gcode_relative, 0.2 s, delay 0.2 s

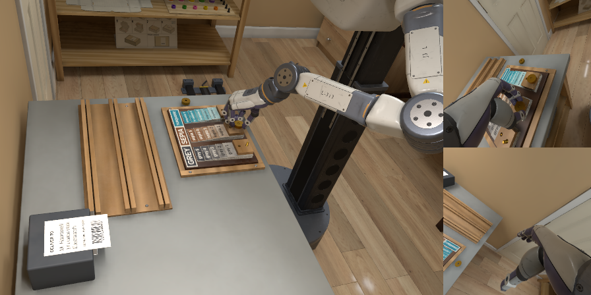R 520 -114 358, 0 0 -100, 100 0 0, 96, tips 15 -12 123, 21 106 124, 4 106 125, -13 107 122, -28 104 102. L 381 159 46, -1 0 -100, -79 61 1, 17, tips 17 -31 124, 23 -63 125, 6 -62 125, -10 -40 61, -21 -40 55. Camera 799 936 731, -33 -67 -67, -94 29 17

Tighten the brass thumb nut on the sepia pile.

T1 G91 G1 X0.0 Y0.1 Z0.0
T2 G91 G1 X-0.2 Y0.0 Z0.9 A-0.3 B-0.1 C-15.5 S1.5
T2 M100 (ring) 0.1 -0.9 -1.8
T2 M100 (little) -0.3 -1.1 -2.0
